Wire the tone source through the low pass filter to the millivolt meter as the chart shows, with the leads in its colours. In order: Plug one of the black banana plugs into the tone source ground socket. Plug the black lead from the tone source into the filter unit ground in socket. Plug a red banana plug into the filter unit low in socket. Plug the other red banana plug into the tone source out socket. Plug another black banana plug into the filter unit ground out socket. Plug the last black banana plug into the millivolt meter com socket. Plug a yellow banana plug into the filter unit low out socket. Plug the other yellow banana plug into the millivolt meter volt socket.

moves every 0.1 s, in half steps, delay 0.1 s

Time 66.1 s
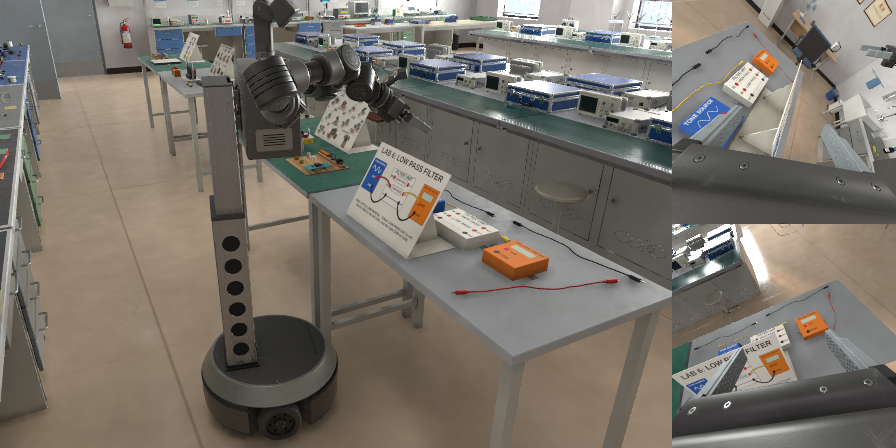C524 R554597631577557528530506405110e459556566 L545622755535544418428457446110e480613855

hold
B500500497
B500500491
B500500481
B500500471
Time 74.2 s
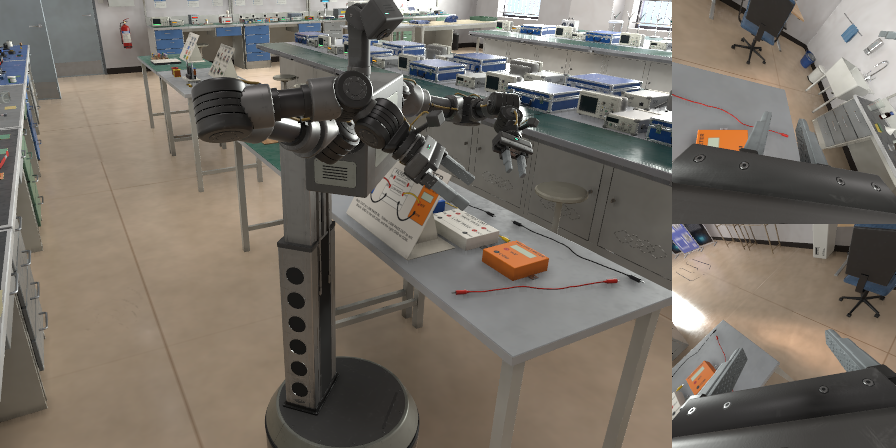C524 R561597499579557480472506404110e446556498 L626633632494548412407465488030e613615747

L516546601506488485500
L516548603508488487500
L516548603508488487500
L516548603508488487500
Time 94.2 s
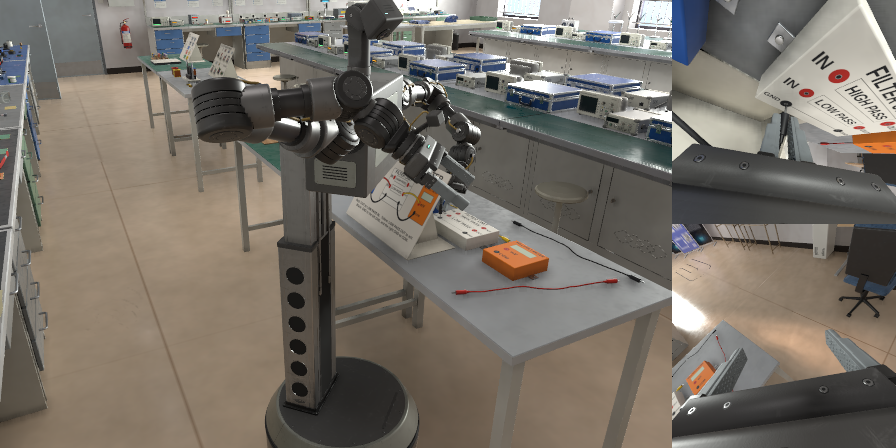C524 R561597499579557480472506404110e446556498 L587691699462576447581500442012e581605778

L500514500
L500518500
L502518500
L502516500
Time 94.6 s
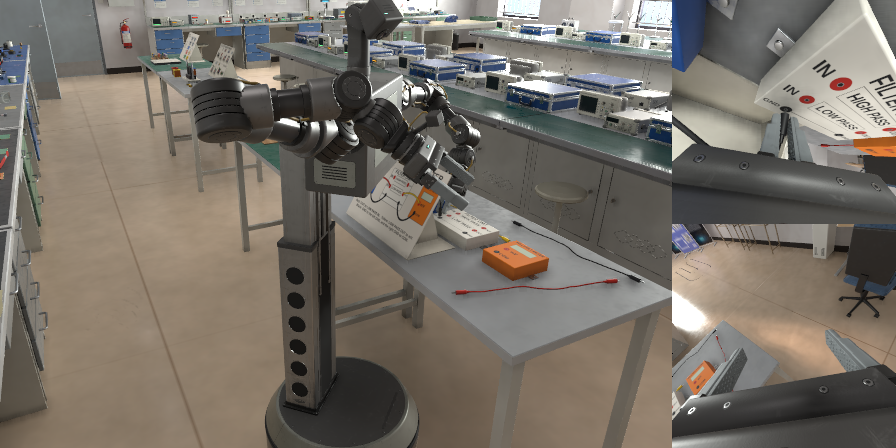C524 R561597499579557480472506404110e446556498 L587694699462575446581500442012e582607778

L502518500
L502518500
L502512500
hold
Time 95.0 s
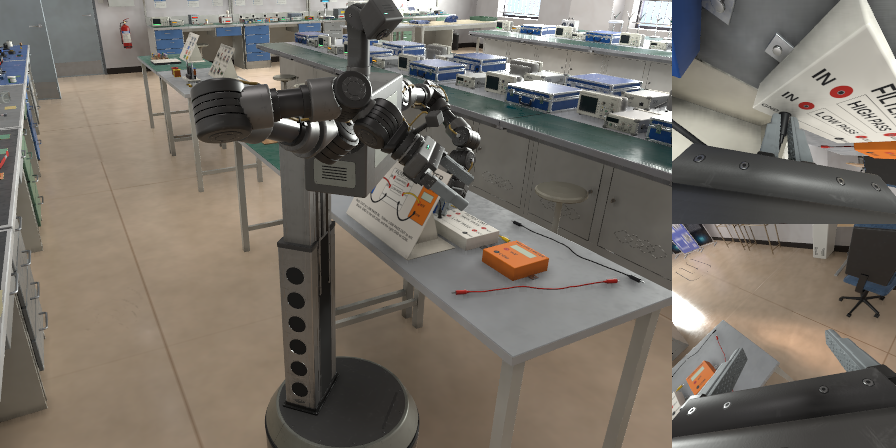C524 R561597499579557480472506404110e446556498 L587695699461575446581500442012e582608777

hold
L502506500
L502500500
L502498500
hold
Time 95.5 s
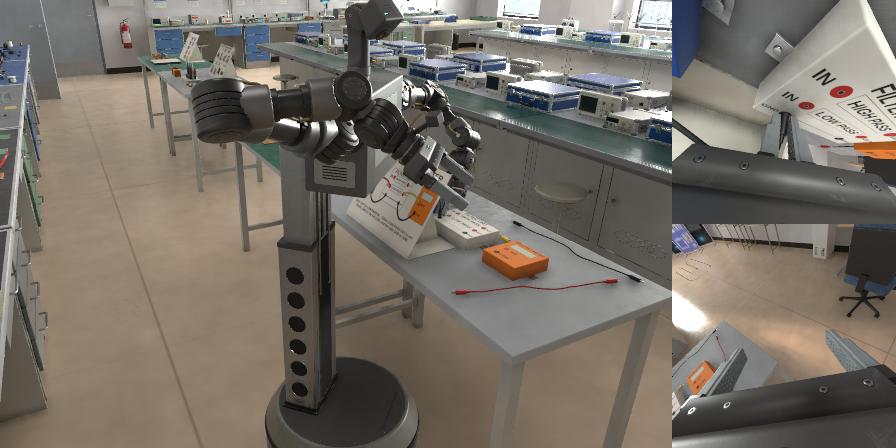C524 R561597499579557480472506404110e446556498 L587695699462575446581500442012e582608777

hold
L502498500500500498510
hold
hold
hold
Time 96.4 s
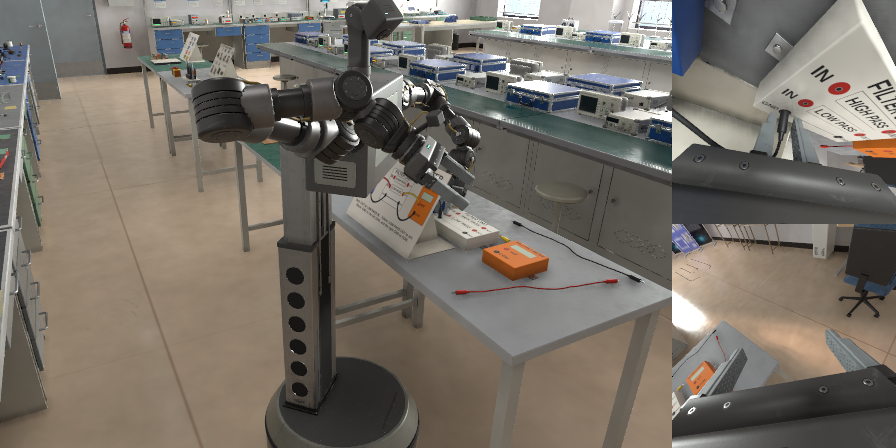C524 R561597499579557480472506404110e446556498 L587694700462576447581499442022e582607778

L510452515495508495508
L512426519493516489500
L510402517488528483500
L508392513485534480500
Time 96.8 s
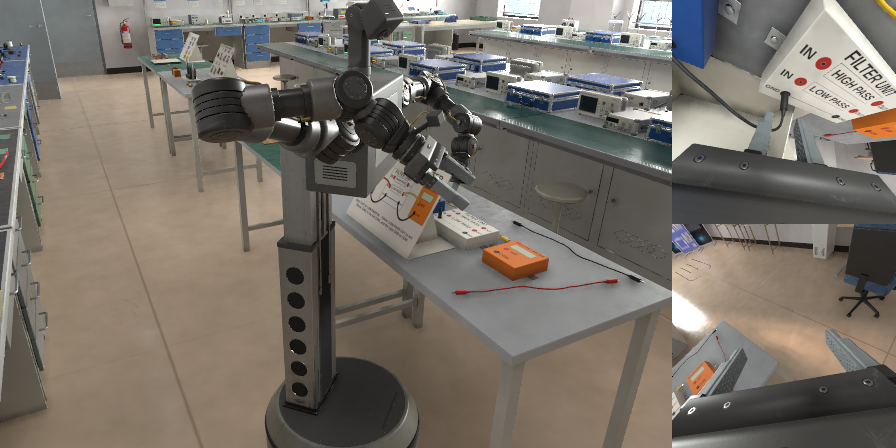C524 R561597499579557480472506404110e446556498 L590681703463576447575491434030e579599780

L505392509483536480500
L506392501481540478500
L505396489481542476500
L504404467481544476500
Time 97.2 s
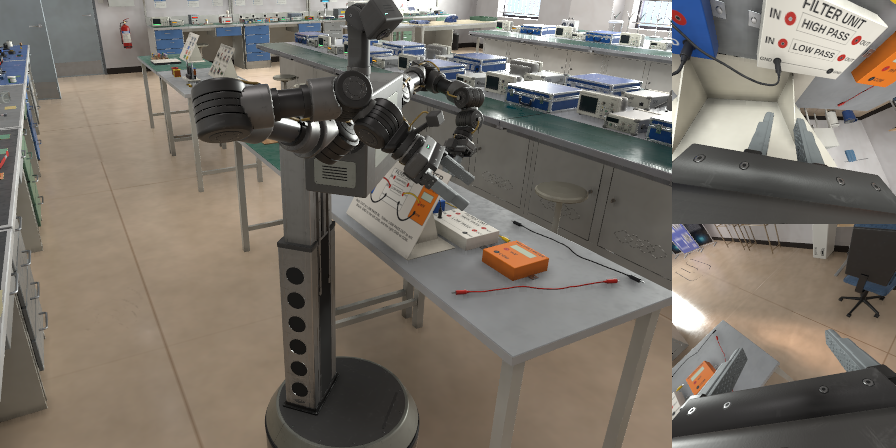C524 R561597499579557480472506404110e446556498 L591658704461576448551471419030e575588783

L502412447479546474500
L501428427477548475500e561540469
L500442415477548475500e583544456
L499456407477550477500e598532440
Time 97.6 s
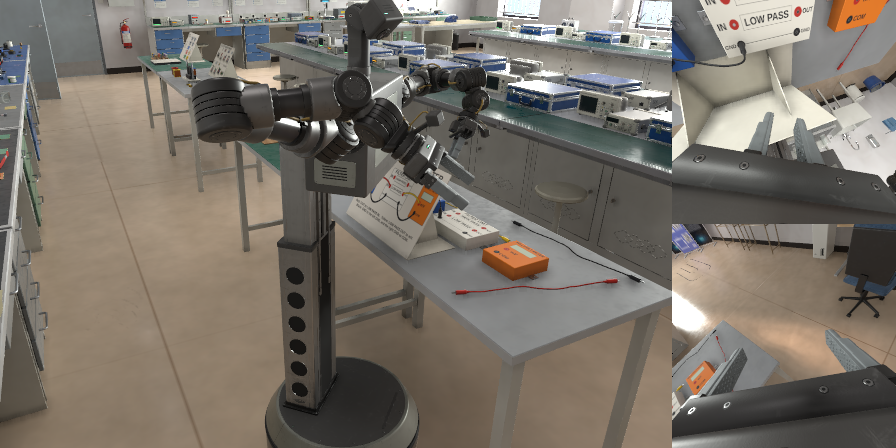C524 R561597499579557480472506404110e446556498 L591641692459576450515452414030e582592780

L499466405477550477500e594518430
L498472403477550477500e591502423
L496478404475550477500e587490421
L496482402475552477500e584488409
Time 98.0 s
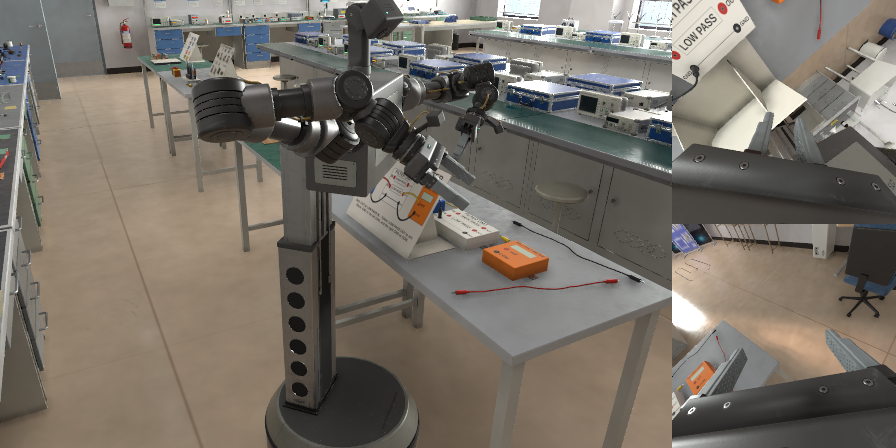C524 R561597499579557480472506404110e446556498 L591634672454576454474439425030e602596765

L496486404475550477500e573486407
L496488404473550479500e569488403
L497492406473550479500
L497494406474550481500
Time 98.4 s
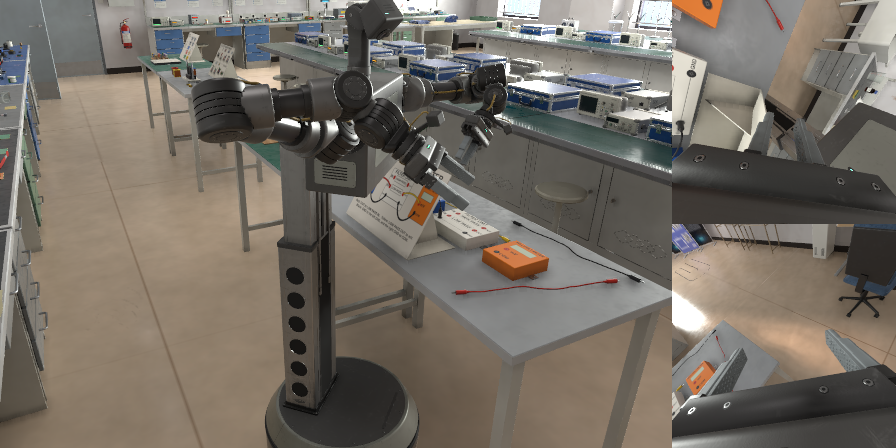C524 R561597499579557480472506404110e446556498 L590631651450576458440435454030e619593745

L495498406474550481500e546488394
L495500406472550483500e536480399
L497502408472550483500
L497506410474548485500
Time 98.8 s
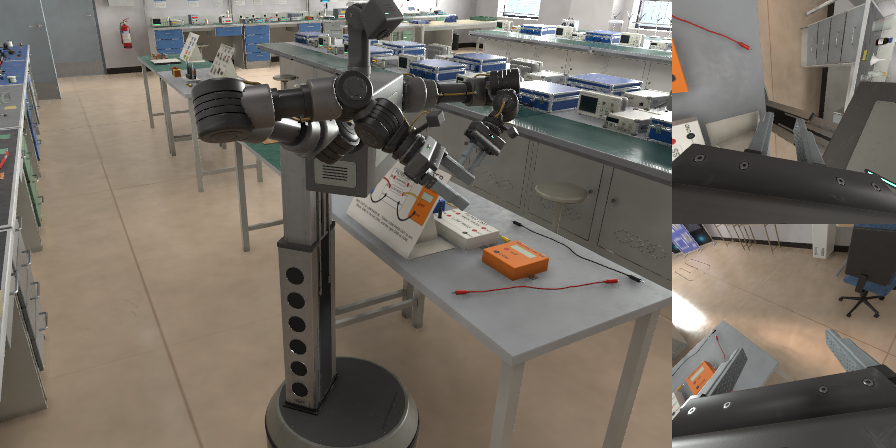C524 R561597499579557480472506404110e446556498 L589631631445575463421439494030e629591721

L495510412474546487500
L495516412472546487500
L495522412473546489500
L496530418473544491500
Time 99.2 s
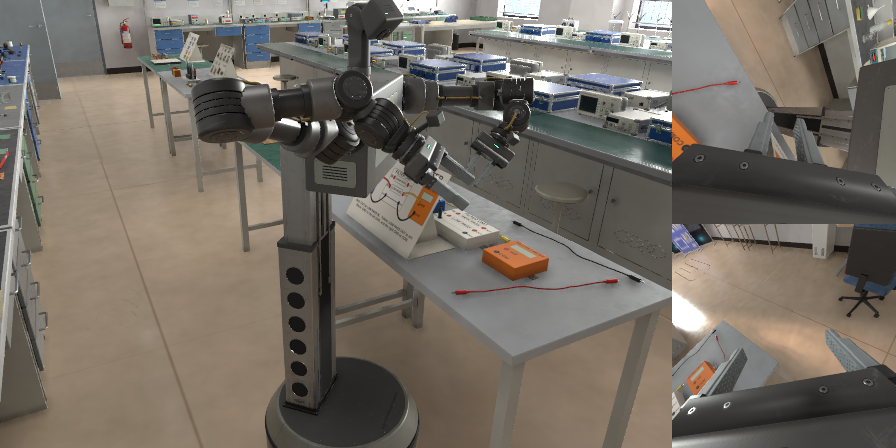C524 R561597499579557480472506404110e446556498 L588633612440574470421449533030e633590698

L497538422473542491500
L498548430473540491500
L499560440475540493500
L498572454475538495500
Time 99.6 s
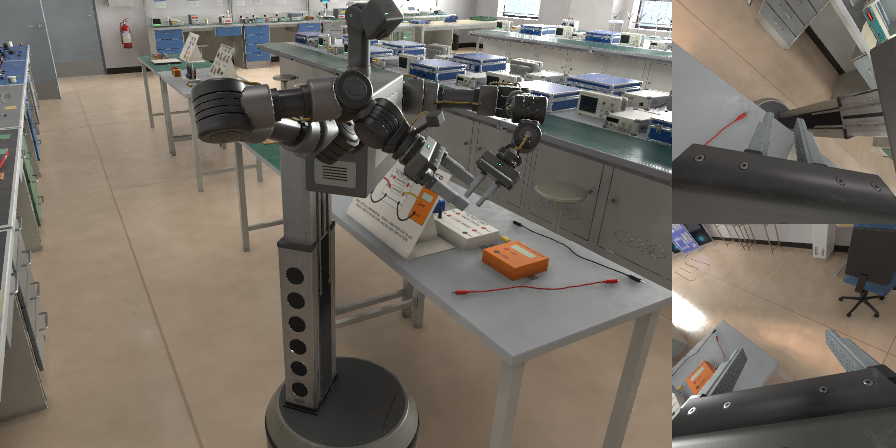C524 R561597499579557480472506404110e446556498 L587642596435572476434463566030e631591678

L498584464473538495500
L499592478473538497500
L501596488475536497500
L499598494475534497500
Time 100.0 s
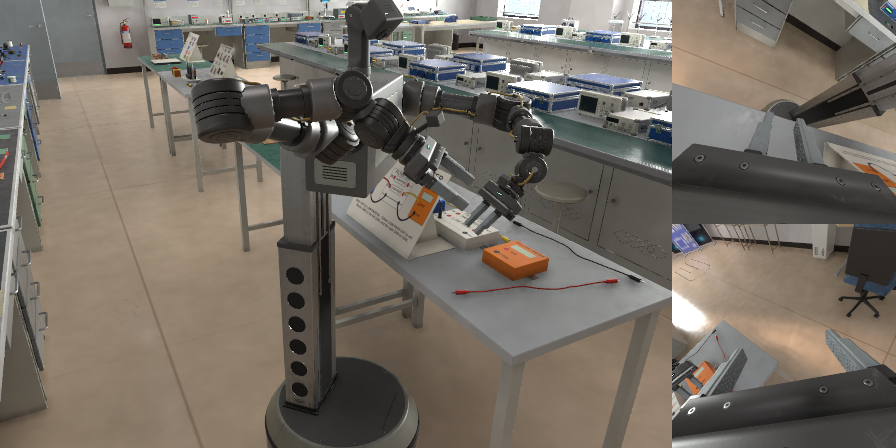C524 R561597499579557480472506404110e446556498 L587661589430569482456478587030e628597665

L500602498475534497500
L500602500478530499500
L498596500482526500500e473528457
L498576500486518500500e480516466
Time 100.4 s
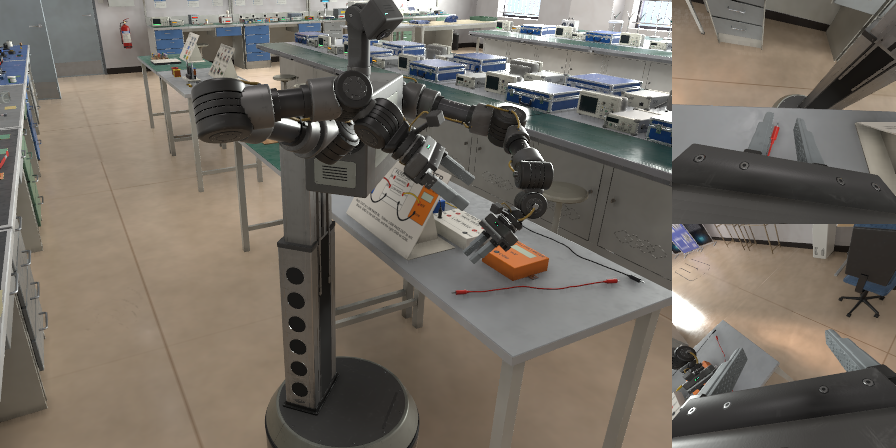C524 R561597499579557480472506404110e446556498 L587682588427567487478494597030e623605655

L500554502492512499500e483512476
L500534502496506498500
L500520500
L502510500498500498500
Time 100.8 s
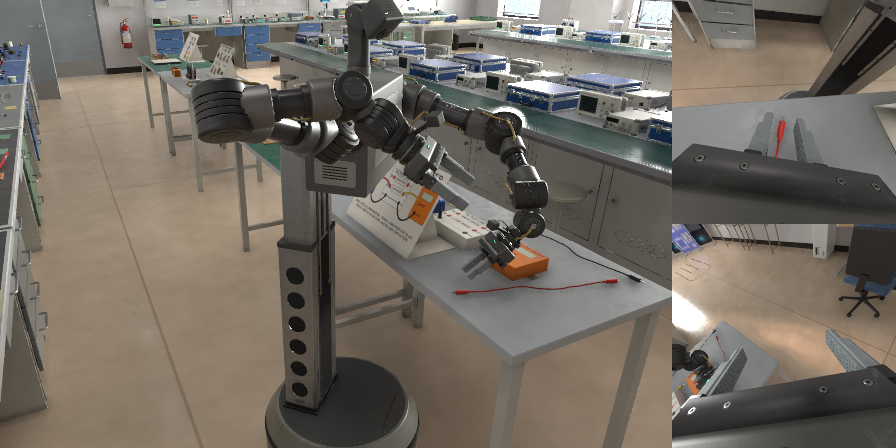C524 R561597499579557480472506404110e446556498 L587693588426567490486500599030e619608649

hold
L500500502
hold
hold
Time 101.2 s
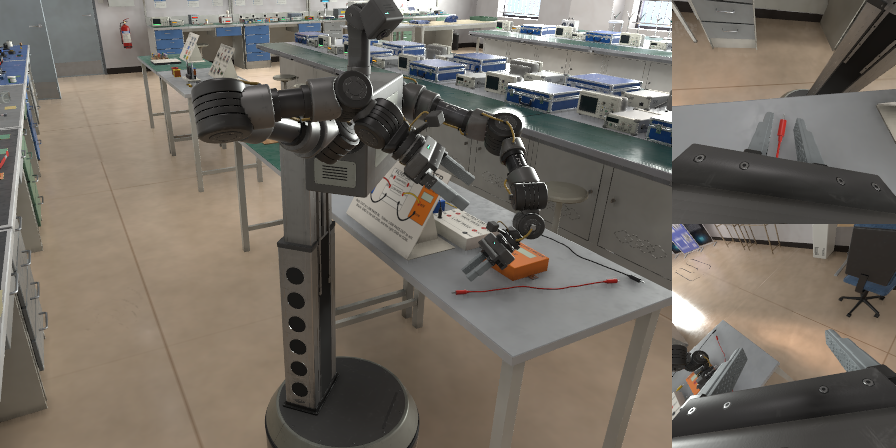C524 R561597499579557480472506404110e446556498 L587694589427567489486501599030e619609649

hold
L498508500
L494522501
L490538503
L489548505502500502500
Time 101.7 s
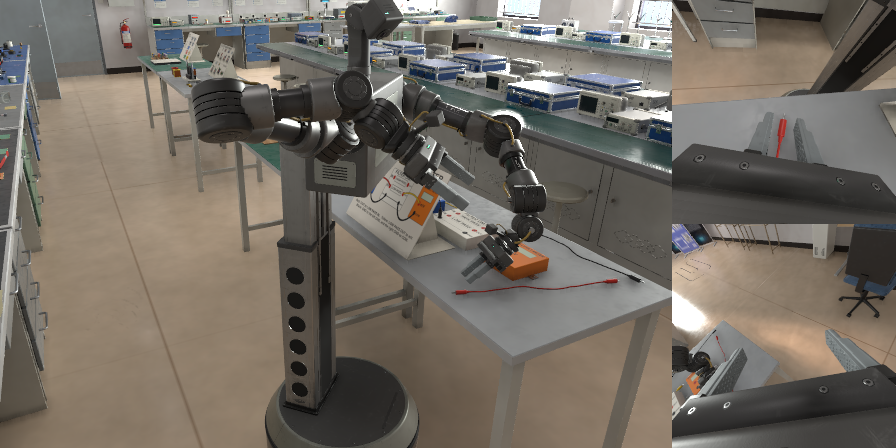C524 R561597499579557480472506404110e446556498 L586697589427567489486501599030e618610649

L488548503
L490540501
L496526502
L498516502
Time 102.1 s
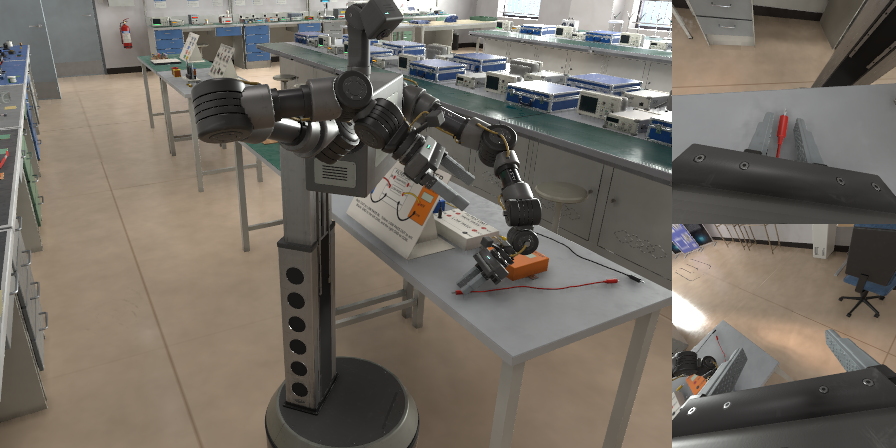C524 R561597499579557480472506404110e446556498 L584706589426566490486500599030e614617646

hold
hold
L500500500500500500470
hold
hold
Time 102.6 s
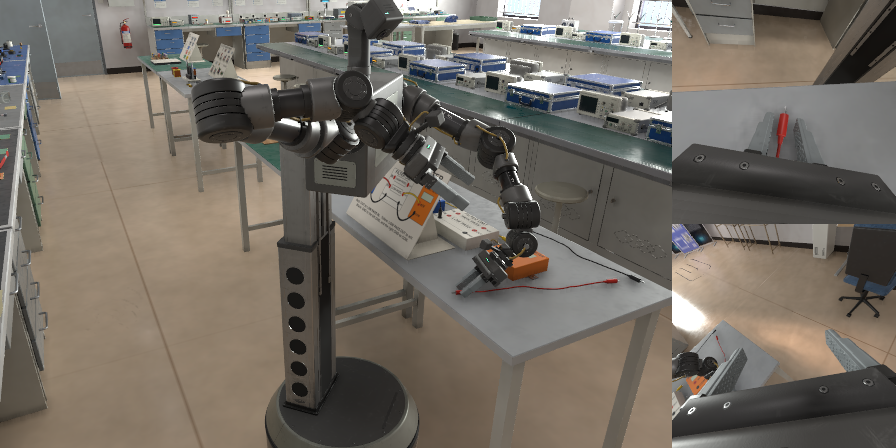C524 R561597499579557480472506404110e446556498 L584707589426567490486500599030e614618646

hold
hold
hold
hold
hold
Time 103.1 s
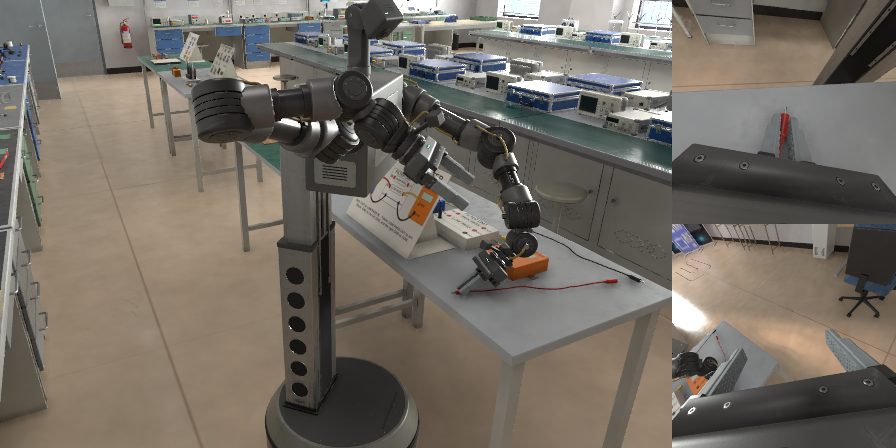C524 R561597499579557480472506404110e446556498 L584707589426567490486500599011e614618646

L500492500
L500482500500498498500
L502466500502494498500
L502450502504490498500
L507428507508480497500
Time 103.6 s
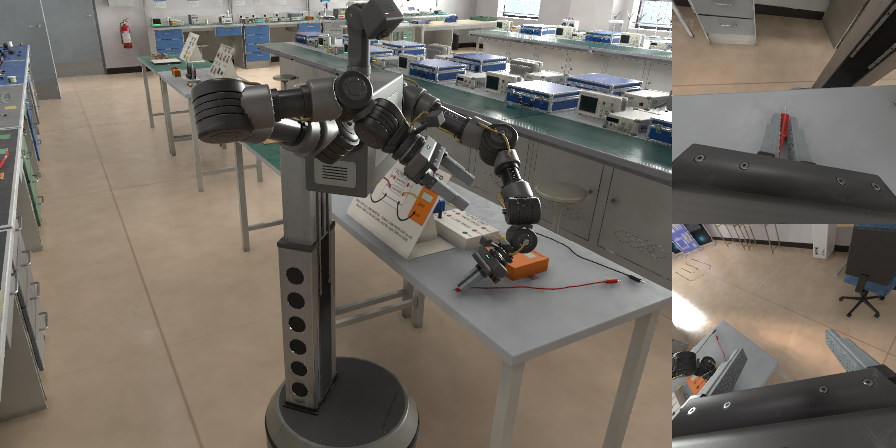C524 R561597499579557480472506404110e446556498 L584703589427567489484499599011e616616648

L516412518511468495500
L529420539513460492500
L539436560513456492500
L549456575512450497500
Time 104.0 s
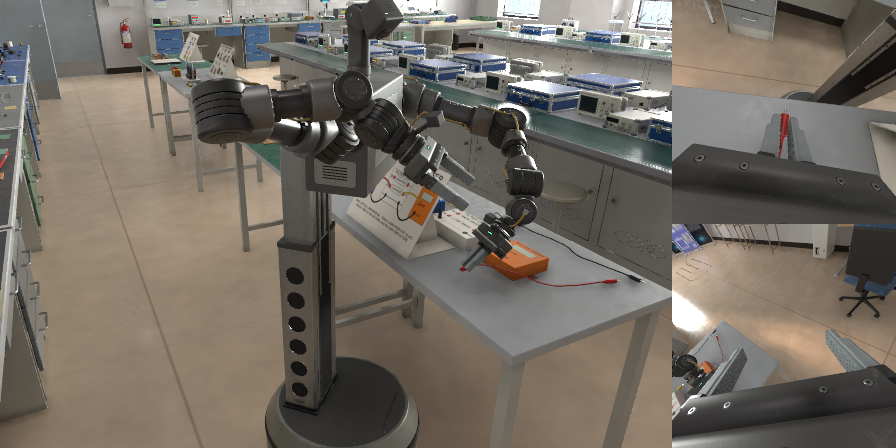C524 R561597499579557480472506404110e446556498 L587687593434572479464493593011e626607665

L552472580512448499500
L554484584512446501500
L554490582512446503500
L552496582513444505500
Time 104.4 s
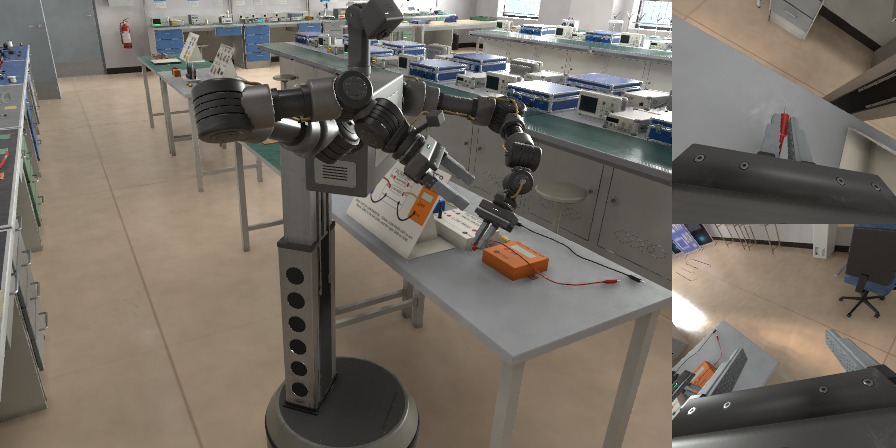C524 R561597499579557480472506404110e446557498 L598680610447576463431487571011e632605695

L552498582513442507500
L552498580511442511500
L552500582510442515500
L552500580510442519500
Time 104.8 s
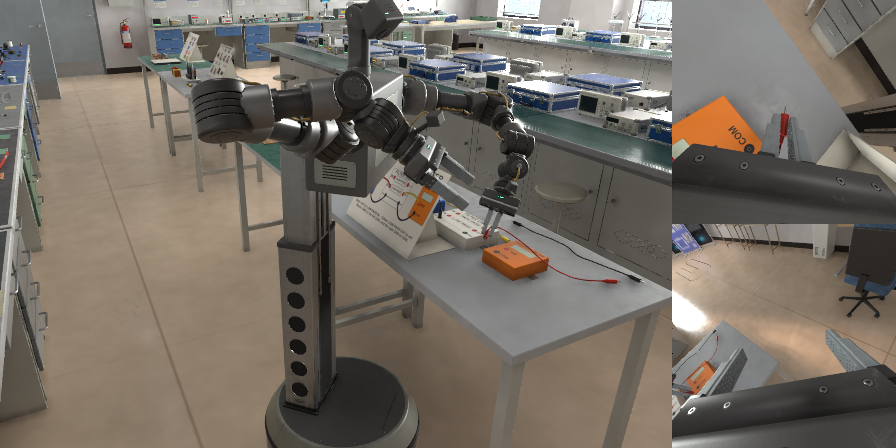C524 R561597499579557480472506404110e446556498 L610679627462578450409478535011e628606720

L550502579511442521500
L546502579509444523500
L544500581509446525500
L544500583510444529500
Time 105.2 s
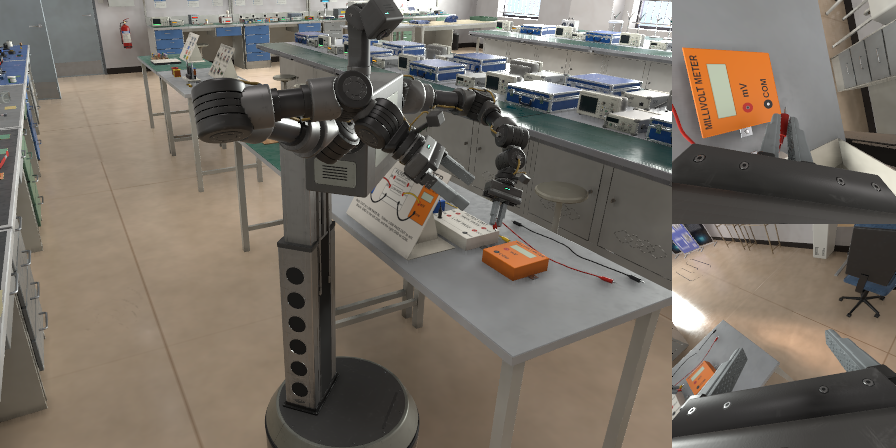C524 R561597499579557480472506404110e446556498 L620680644473577442408462493011e620606741

L542498582510446531500
L536498582510448533500e464482553
L532496583510448535500
L526492585511450537500
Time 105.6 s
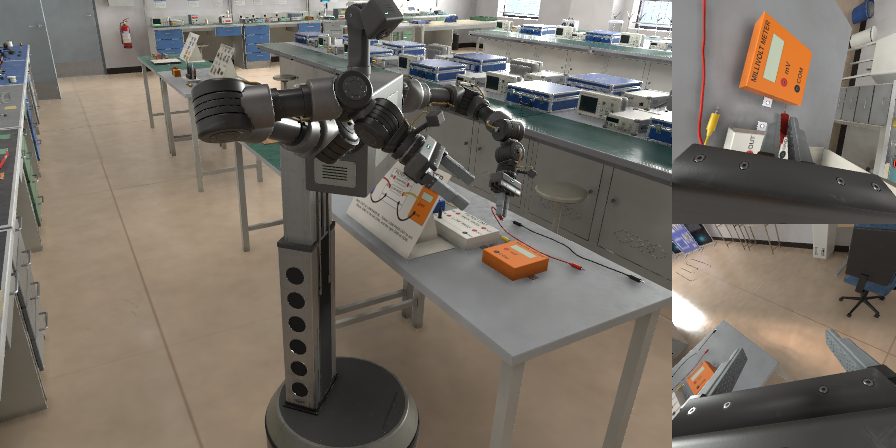C524 R561597499579557480472506404110e446557498 L629679662480576438429445456011e611604754

L520488586511452537500
L510486585513452539500
L498480585513454541500
L479472577513456541500
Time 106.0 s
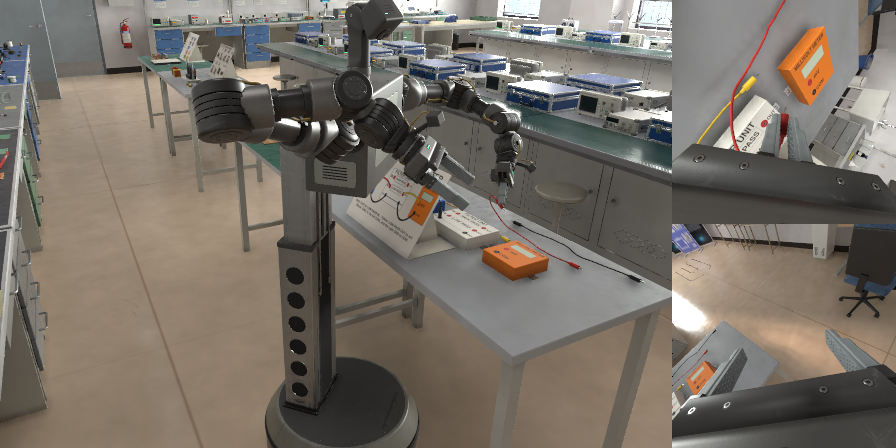C524 R561597499579557480472506404110e446557498 L633677681482576437468435431011e602600764

L460468569515456541500
L444464551515458539500
L430462537515460539500
L422464525517462538500
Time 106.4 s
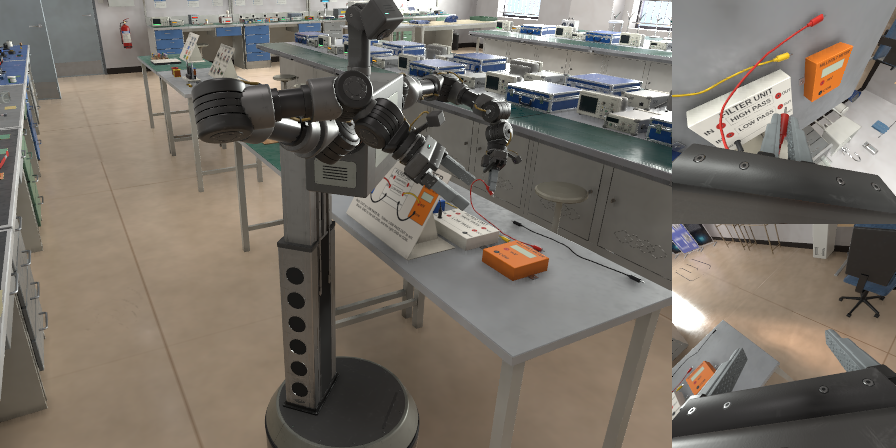C524 R561597499579557480472506404110e446557498 L626670695481577439512440421011e592596773

L420468522517464540500
L416478520517464540500
L414494518519466538500
L426530517521466538500
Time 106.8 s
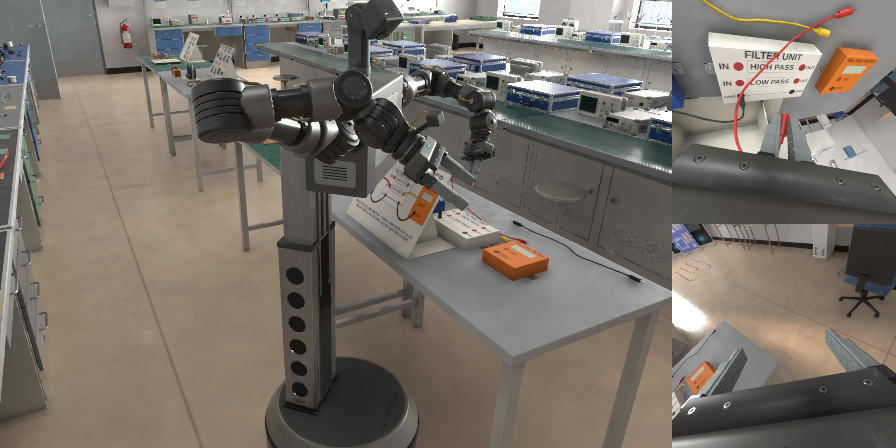C524 R561597499579557480472506404110e446557498 L609664700475578442549459423011e580592780

L441566515521466538500
L465588508520468536500
L487592506520474530500
L496576502515482520500
